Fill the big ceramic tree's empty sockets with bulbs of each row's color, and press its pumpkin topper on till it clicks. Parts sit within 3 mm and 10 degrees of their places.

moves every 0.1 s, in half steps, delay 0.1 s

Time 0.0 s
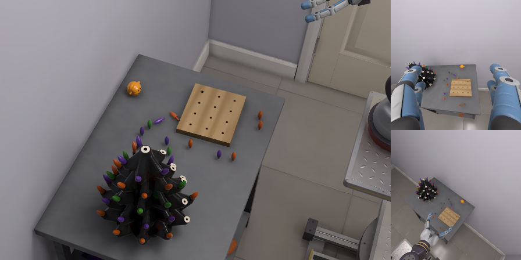C552 R583761561411543513522515596126t518426647i518574647m482574647r482426647e701724482

hold
R496500500502496498500t500504500i500496500m500496500r500504500
R492502499506490495500t500507500i500493500m500493500r500507500
R486506500511478491500t500510500i500491500m500491500r500509500
R480510500517466486500t500510500i500490500m500490500r500510500
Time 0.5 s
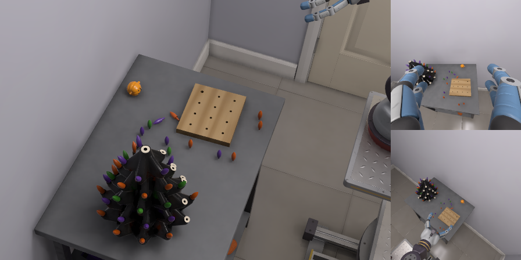C552 R582761561411544510518512598120t518432647i518568647m482568647r482432647e699723483

R474516503522452481500t500508500i500490500m500490500r500510500
R474522505526442481500t500506500i500490500m500490500r500510500
R477528507528434483500t500505500i500489500m500489500r500511500
R481532508528430485500t500506500i500489500m500489500r500511500
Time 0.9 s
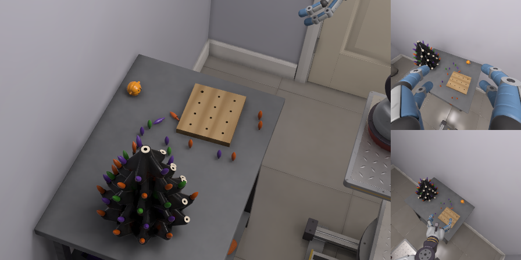C552 R577765561417555489484496599096t518443647i518555647m482555647r482445647e688713493

R485538508527428489500t500507500i500489500m500489500r500511500
R489544507525426491500t500508500i500489500m500489500r500511500
R492552505526426495500t500508500i500489500m500489500r500511500
R494556503526426497500t500508500i500489500m500489500r500511500
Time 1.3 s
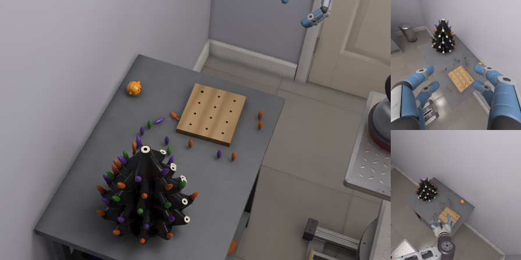C552 R575774562435566463438482576073t518452647i518541647m482541647r482459647e673704511

R494562499528426499500t500508500i500489500m500489500r500511500
R494566499528426499500t500508500i500489500m500489500r500511500
R495568494528426501500t500509500i500488500m500488500r500512500
R495566494526428501500t500510499i500494499m500494499r500506499
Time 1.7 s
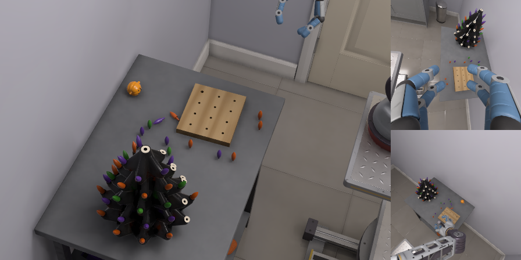C552 R574787561459575449409472531050t518462647i518528647m482528647r482472647e660702528

R495566494526428501500t500511499i500494499m500494499r500506499
R494564499524426501500t500511500i500496500m500496500r500504500
R494562499522424502500t500502500i500498500m500498500r500502500
R494558501522424502500t500508497i500485495m500485495r500515495
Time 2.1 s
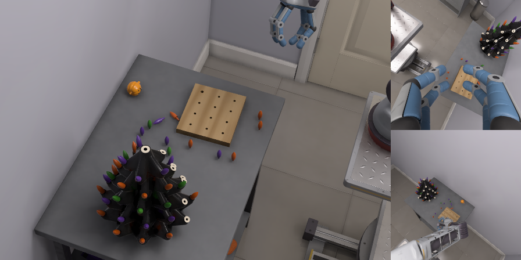C552 R574800560485584448407470477029t518476647i518521647m482521647r482479647e649702539

R494558503520426500500t500502500i500499500m500499500r500501500
R492558505520426500500t500503501
R490560503518424500500t500499501i500503501m500503501r500497501
R490558501518424500500t500510496i500485494m500485494r500515494
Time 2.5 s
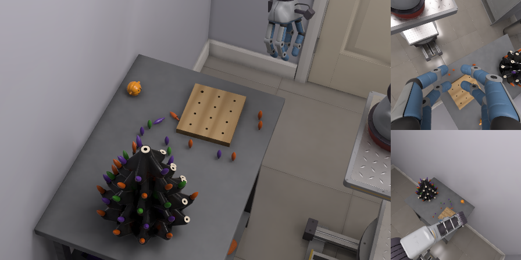C552 R573812561510591460433476430023t518479646i518518646m482518646r482482646e637704544

R490560501518424500500t500501500i500502500m500502500r500498500
R492560499518424500500i500506502m500506502r500494502
R494560497516424500500
R494560497516424500500t500499501
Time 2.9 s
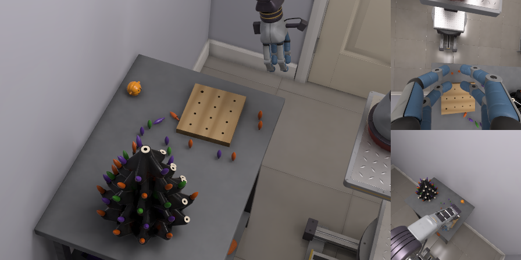C552 R572825562527595481479487403021t518481646i518517646m482517646r482482646e626707545

R494560499516424500500
R494560501516424498500
R494556503516424498500
R494552505514424498500
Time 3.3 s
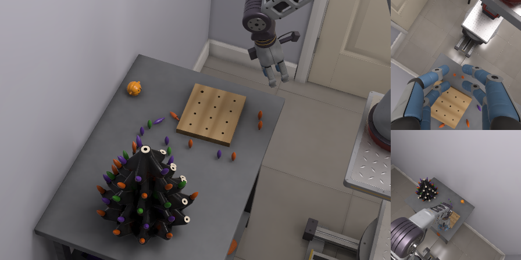C552 R571837562531595507531497405023t518480647i518520646m482520646r482480646e617710542

R495550507512424499500
R495550507512424497500
R492550503509424495500
R492550499507424495500
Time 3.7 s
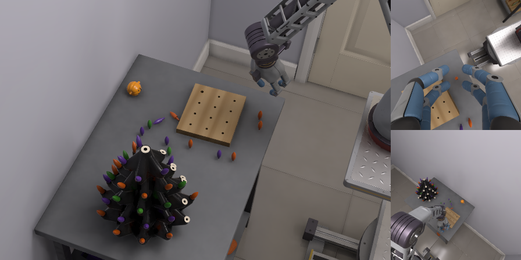C552 R569847564523593530575503434023t518480647i518520646m482520646r482480646e611712538

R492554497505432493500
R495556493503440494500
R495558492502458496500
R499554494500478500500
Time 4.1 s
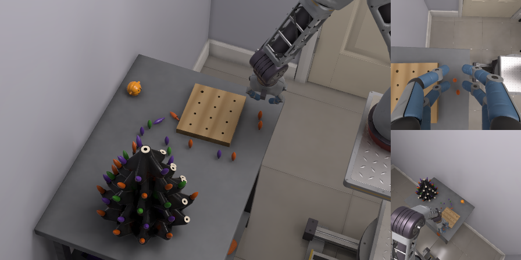C552 R567858564511591541597500475023t518480647i518520646m482520646r482480646e604716535

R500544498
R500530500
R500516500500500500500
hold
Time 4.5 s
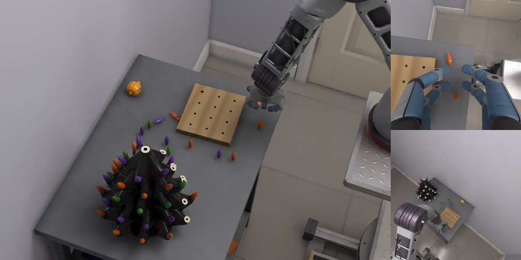C552 R567866563508591541598500480023t518480647i518520646m482520646r482480646e597721535

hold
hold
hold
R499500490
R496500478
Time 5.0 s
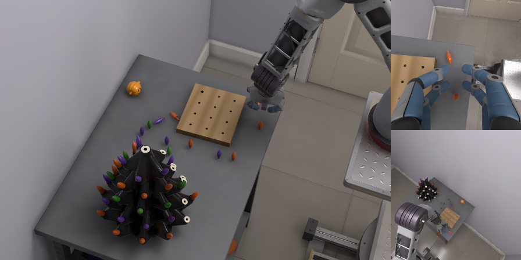C552 R567866563509591541598500480023t518480647i518520646m482520646r482480646e596721535

R492498465
R492498461
R492498467
R496500480
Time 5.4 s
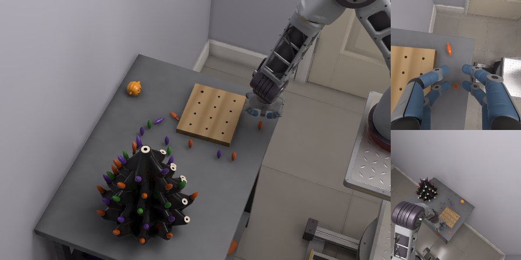C552 R566866556509591541598500480023t518480647i518520646m482520646r482480646e596721531

hold
hold
R500500500
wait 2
R500508498
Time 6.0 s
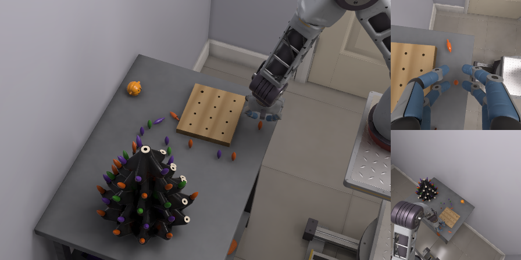C552 R565866555509591541598500480023t518480647i518520646m482520646r482480646e595722530

R500516498
R498526498
R498532498
R498532498
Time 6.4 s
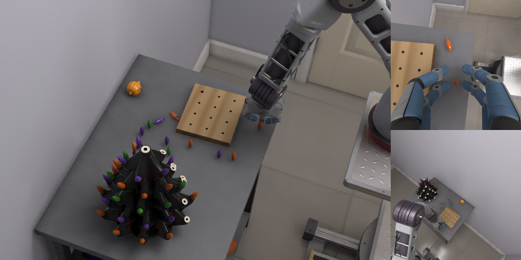C552 R565870554509591541598500480023t518480647i518520646m482520646r482480646e593724529

R500526500
R500518500
R500512500
hold
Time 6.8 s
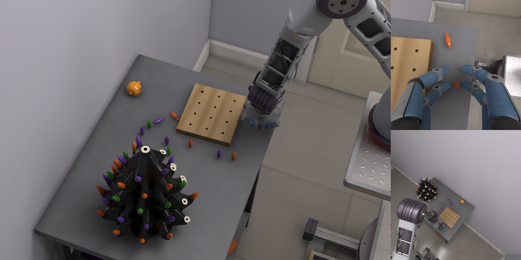C552 R565875554509591541598500480023t518480647i518520646m482520646r482480646e588727529

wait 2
Rt500504500i500497500m500497500r500503500
Rt500505500i500495500m500495500r500505500
Rt500505500
Rt500505500i500495500m500495500r500505500
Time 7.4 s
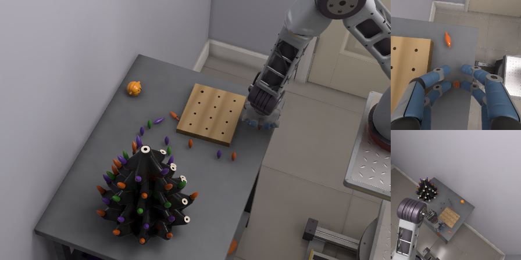C552 R565875554509591541598500480018t518484647i518517647m482517647r482483647e588728529

Rt500505500i500495500m500495500r500505500
Rt500505500i500495500m500495500r500505500
Rt500505500i500495500m500499500r500501500
Rt500505500i500495500m500500499r500500499
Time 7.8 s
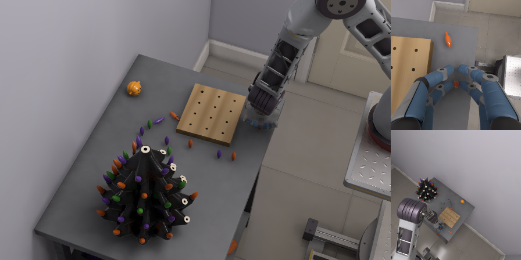C552 R565875554509591541598500480006t518490647i518512647m482513647r482487647e588728529

Rt500505500i500495500m500500499
Rt500501499i500499499m500498499r500502499
R500494500t500503498i500495497m500492498r500508498
R502484500m500493498r500507498
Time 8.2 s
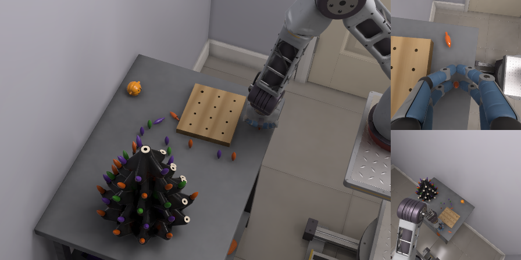C552 R565875554509591541598500480000t518494647i518508647m482513647r482487646e588728529

R500466500t500506497i500491496m500489496r500510496
R500450498t500502499i500496499m500494498r500506498
R491446491498504502500t500502499
R481456478494512505500
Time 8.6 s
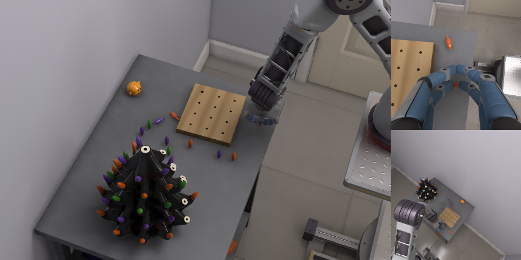C552 R565869554509591541598500480000t518495646i518507646m482512647r482488646e593724529

R465470462491520509500
R452482447489526511500
R443486438485530514500
R438486433483532512500
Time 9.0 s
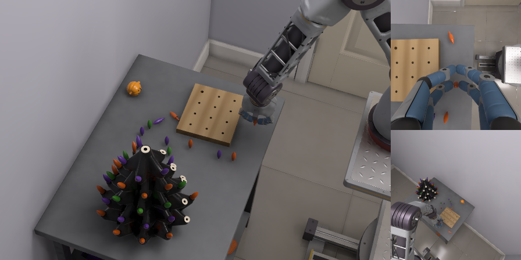C552 R559862547508593535595504468000t518494646i518507646m482512647r482487647e598720527

R438482433481532512500
R438482433479532512500
R440482432479534512500
R438486433479534510500
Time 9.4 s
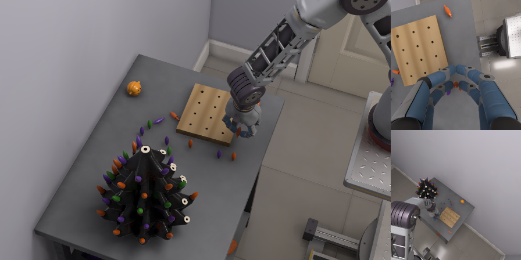C552 R547859533506597522585507447000t518494646i518507646m482512647r482487647e597721525

R438488433477532511500
R438486433477532511500t500502499i500497498
R440484434477532511500
R442484436477530509500
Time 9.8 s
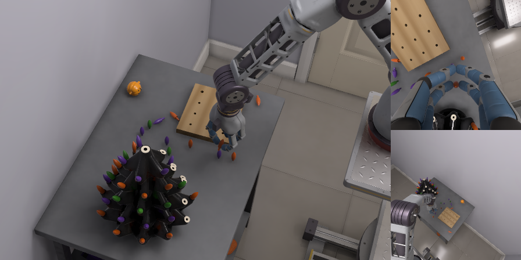C552 R532855517501600505568502427000t518494646i518507646m482512647r482487647e594723522

R449492443479526508500i500497499
R454504451485520506500
R462520464491514505500
R471534475494506503500i500496499
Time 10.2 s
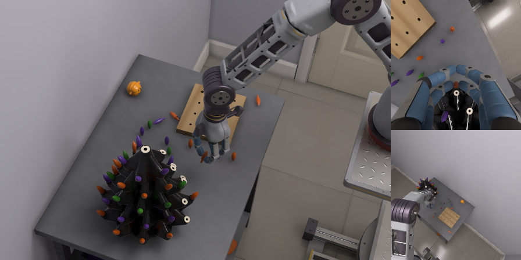C552 R523854507497600493556496417000t518494646i518507646m482512647r482487647e592725521

R480534484
R489526491
R493512495
R498506498
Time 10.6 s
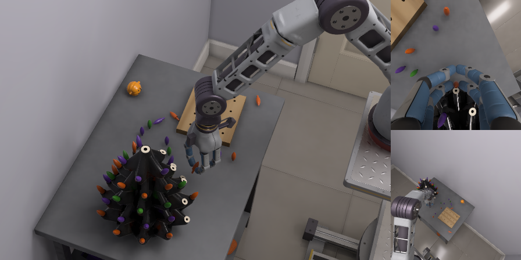C552 R519860503496599491554495416000t518494646i518507646m482512647r482487647e586730519

hold
Rt500503499
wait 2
R498498500
R494496497
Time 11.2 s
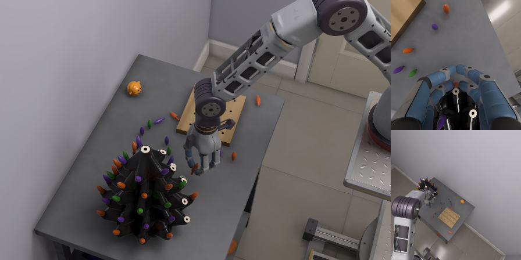C552 R518861502495599491554495416000t518494646i518507646m482512647r482487647e586730519

R491496495
R491496495
R491496495t500502499i500497498
R491496495
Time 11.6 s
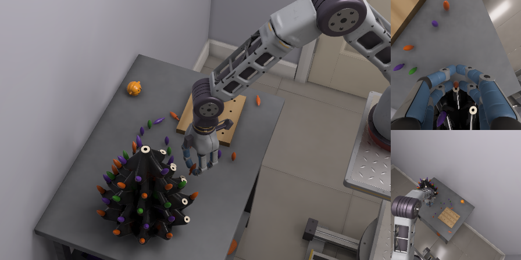C552 R517860502495599491554495416000t518494646i518507646m482512647r482487647e585731519

R491496495
R491496495i500497499
R491496495
R491498495
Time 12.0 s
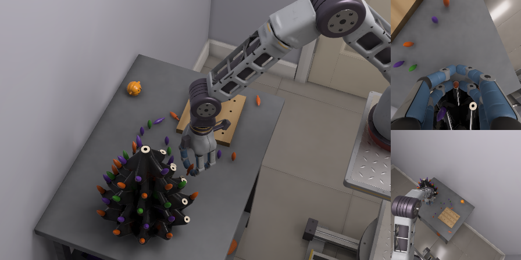C552 R515859501496599491554495416000t518494646i518507646m482512647r482487647e585731518

R492498497i500496499
R494498497
R496498496
R496502496
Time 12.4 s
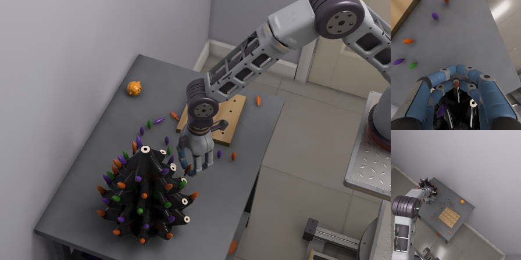C552 R514859500496599491554495416000t518494646i518507646m482512647r482487647e584732518

R496506498
R498506498
R498504498
R498504498
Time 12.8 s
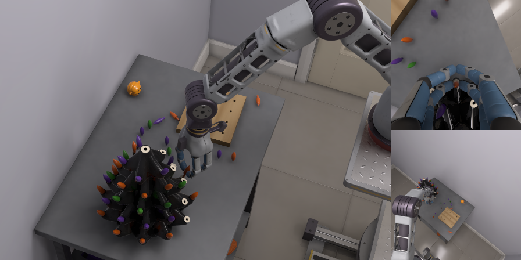C552 R513860499496599491554495416000t518494646i518507646m482512647r482487647e584733518

R498504498
R498506498
R498506498
R498508498
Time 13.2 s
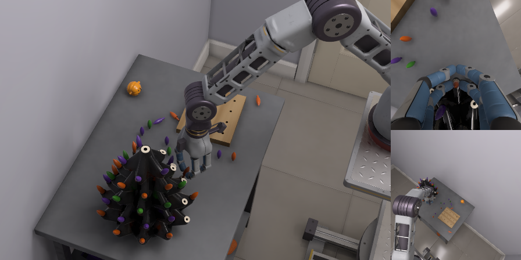C552 R512861499495599491554495416000t518494646i518507646m482512647r482487647e583733517

R498508496
R498508496
R498506498
R498504498
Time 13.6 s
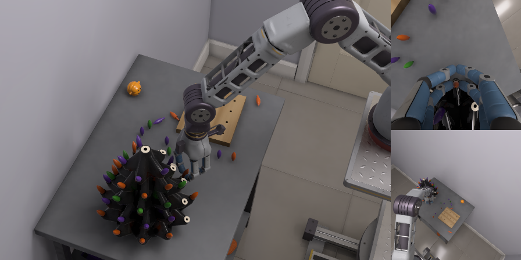C552 R512862498496599491554495416000t518494646i518507646m482512647r482487647e582734517

R498504498
R498504498
hold
R498502498
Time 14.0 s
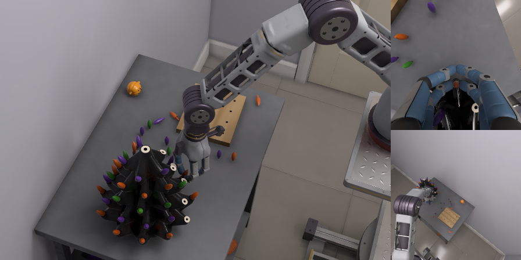C552 R512863498496599491554495416000t518494646i518507646m482512647r482487647e581735517

R498504498
R498506498
R500500500
hold
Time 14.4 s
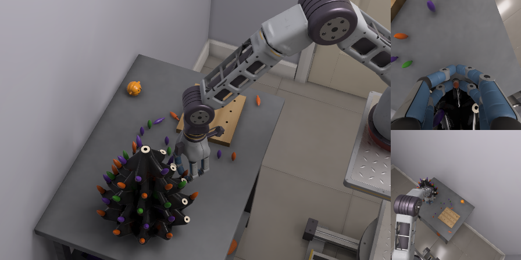C552 R511863498495599491554495416000t518494646i518507646m482512646r482488646e581735517

hold
R500500500
hold
hold
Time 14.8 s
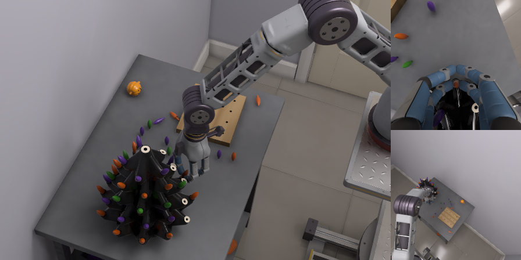C552 R511863498495599491554495416000t518494646i518507646m482512647r482487647e581735517

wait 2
Rt500501499i500498498m500496498r500505498
Rt500495500i500504500m500500499r500500499
Rt500489501i500511501m500506500r500495500
Rt500488501i500512501m500507500r500493500
Rr500493500
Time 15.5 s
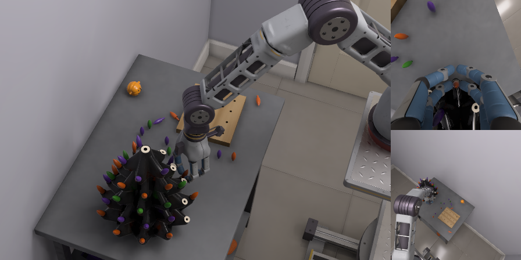C552 R511863498495599491554495416006t518489646i518511646m482514646r482486646e581735517

Rt500496500r500496500
Rr500499500
hold
R502494502
R507486505
